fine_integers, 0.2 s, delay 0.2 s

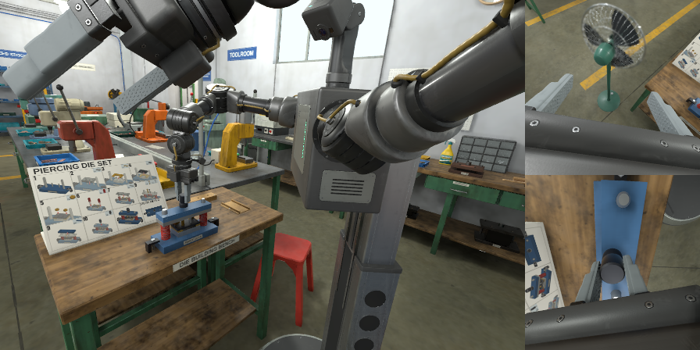R 523 -164 162, 0 0 -100, -89 46 0, 31. L 409 449 531, 80 4 -60, -6 -99 -15, 110. Base. Camera 237 702 536, -1 -96 -29, -100 -1 6
52323,-16405,16174,16309,-26831,69,3121,40880,44922,53050,-27112,1876,-13492,11000,0,0,0

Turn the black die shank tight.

52237,-16387,16167,4992,-30983,72,4621,40870,44936,53048,-27108,1875,-13495,11000,-4,-2,0
